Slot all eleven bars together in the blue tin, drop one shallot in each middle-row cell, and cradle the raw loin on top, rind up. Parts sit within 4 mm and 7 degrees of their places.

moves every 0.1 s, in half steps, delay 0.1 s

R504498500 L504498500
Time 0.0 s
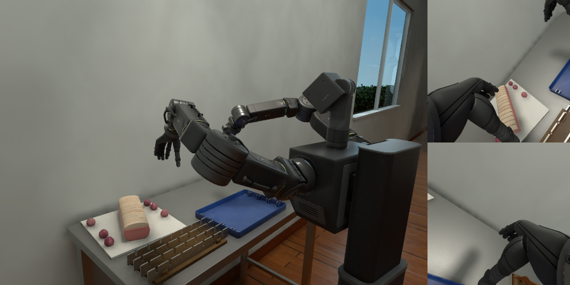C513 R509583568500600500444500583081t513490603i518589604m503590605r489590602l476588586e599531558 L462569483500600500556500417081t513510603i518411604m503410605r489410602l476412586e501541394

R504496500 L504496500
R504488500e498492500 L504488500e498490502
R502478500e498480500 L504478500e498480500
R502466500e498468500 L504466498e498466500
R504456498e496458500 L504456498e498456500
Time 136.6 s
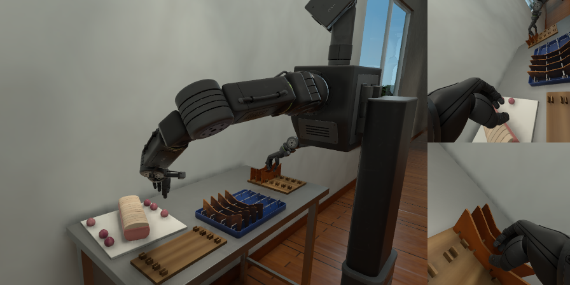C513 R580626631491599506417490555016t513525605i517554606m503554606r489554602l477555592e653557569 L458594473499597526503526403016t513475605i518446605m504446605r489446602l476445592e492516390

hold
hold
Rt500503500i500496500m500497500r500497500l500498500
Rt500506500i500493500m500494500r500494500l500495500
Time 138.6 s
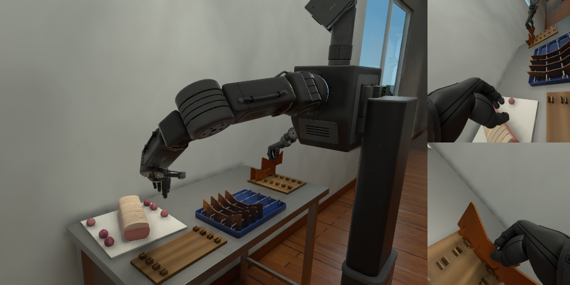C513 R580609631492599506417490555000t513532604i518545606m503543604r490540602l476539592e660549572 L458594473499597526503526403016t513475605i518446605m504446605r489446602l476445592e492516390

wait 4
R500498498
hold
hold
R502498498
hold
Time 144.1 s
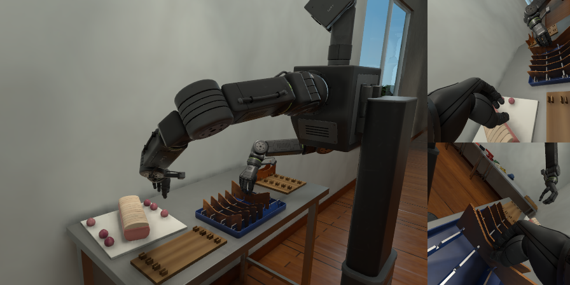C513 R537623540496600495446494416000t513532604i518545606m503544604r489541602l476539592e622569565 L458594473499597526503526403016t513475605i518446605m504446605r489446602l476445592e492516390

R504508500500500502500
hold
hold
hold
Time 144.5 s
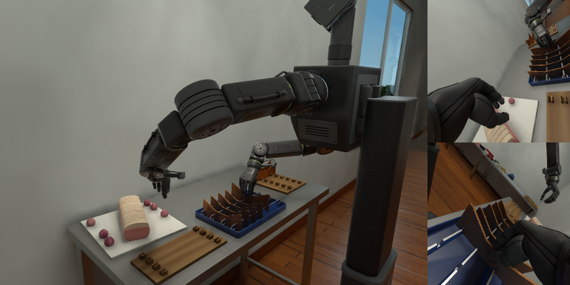C513 R538624541496600496446494416000t513532604i518545606m503544604r489541602l476539592e623569565 L458594473499597526503526403016t513475605i518446605m504446605r489446602l476445592e492516390

hold
hold
R502500502
Ri499491497m501498499
R502498502
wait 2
R504512500
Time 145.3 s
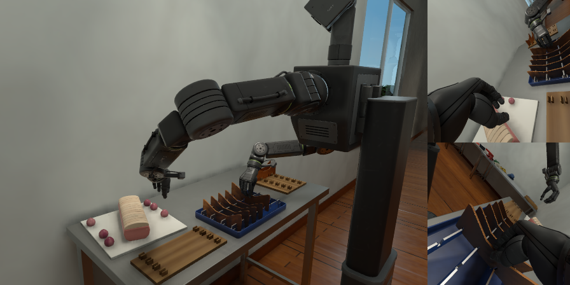C513 R538624541496600496446494416000t513532604i518545606m504544604r489541602l476539592e623569565 L458594473499597526503526403016t513475605i518446605m504446605r489446602l476445592e492516390

R504524500
R504534500502500500500
R502532500
R502522500
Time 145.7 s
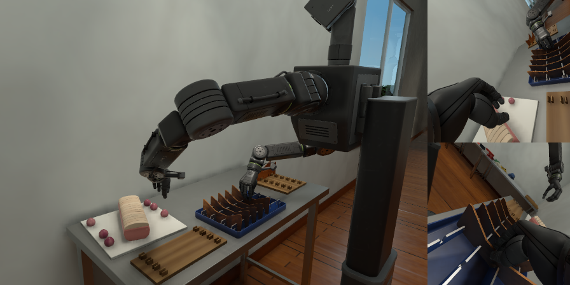C513 R538629541496600496446494416000t513532604i518545606m504544604r489541602l476539592e622570563 L458594473499597526503526403016t513475605i518446605m504446605r489446602l476445592e492516390

Rt499509497i499493498r500499500
Rt500503499i500498499m500499500
Rt500499500i500501500m500501500r500501500
Rt500499500i500502500m500502500l500502500
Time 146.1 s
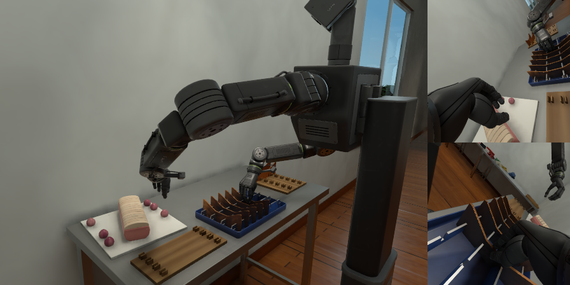C513 R538630541496600496446495416001t513531605i518545606m504544604r489541602l476539592e622571563 L458594473499597526503526403016t513475605i518446605m504446605r489446602l476445592e492516390

Rt500498500i500505501m500503500r500503500l500503500
Rt500498500i500504500m500503500r500503500l499503500
Rt500495499i500509499m500506500r500507500l500506500
Rt500495500i500508498m500507501r500509500l499512501
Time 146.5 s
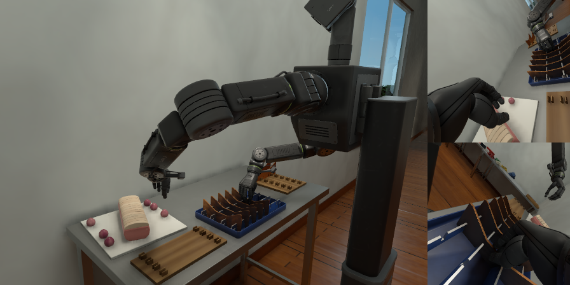C513 R538630541496600496446495416007t513528605i518547607m504547604r489544602l476543592e622571563 L458594473499597526503526403016t513475605i518446605m504446605r489446602l476445592e492516390

Rt500497500i500510498l500512500
Ri500504499r500507500l500508500
Rl501504499
R502500500
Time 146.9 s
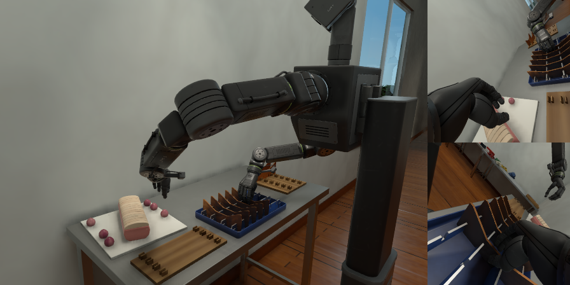C513 R538630541496600496446495416016t513525605i518555605m504553605r489553602l476554592e622571563 L458594473499597526503526403016t513475605i518446605m504446605r489446602l476445592e492516390

Ri500499500l501502500
hold
hold
hold
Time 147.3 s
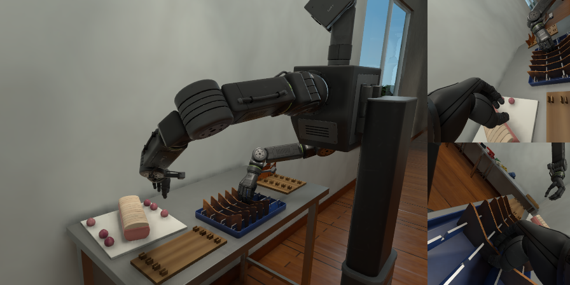C513 R538630541496600496446495416016t513525605i518554605m504553605r489554602l477556592e622571563 L458594473499597526503526403016t513475605i518446605m504446605r489446602l476445592e492516390

hold
R504494500
R504476504500506500500
R507454509500514500500
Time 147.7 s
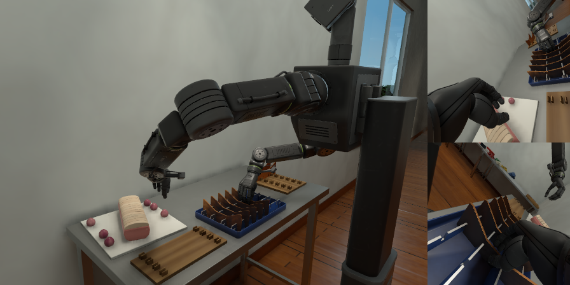C513 R538629541496600497446495416016t513525605i518554605m504553605r489554602l477556592e622571563 L458594473499597526503526403016t513475605i518446605m504446605r489446602l476445592e492516390

R513436529498526502500
R520428546498534502500
R528434570498542502500
R536448585498544502500
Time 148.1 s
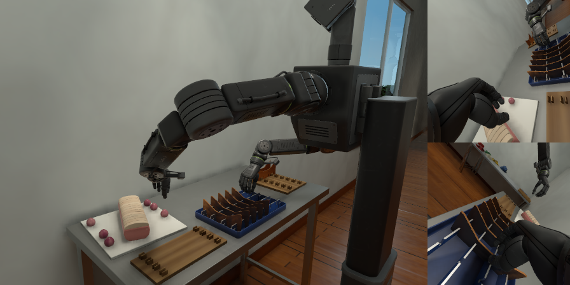C513 R540618548495600497432494427016t513525605i518554605m504553605r489554602l477556592e630567567 L458594473499597526503526403016t513475605i518446605m504446605r489446602l476445592e492516390

R538466595498546502500
R541480601498546502500
R539490603500546500500
R541494603500546500500
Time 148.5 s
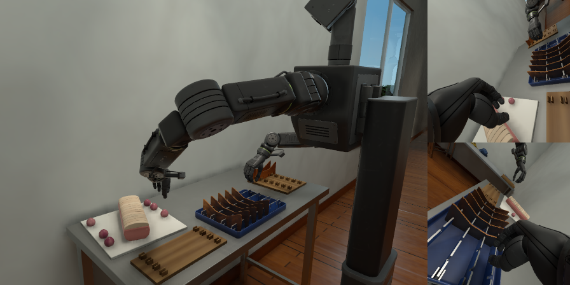C513 R546614565493600498415493449016t513525605i518554605m504553605r489554602l477556592e641562570 L458594473499597526503526403016t513475605i518446605m504446605r489446602l476445592e492516390

R541498601500544502500
R541500601500544502500
R541500603500546502500
R541500603500546502500
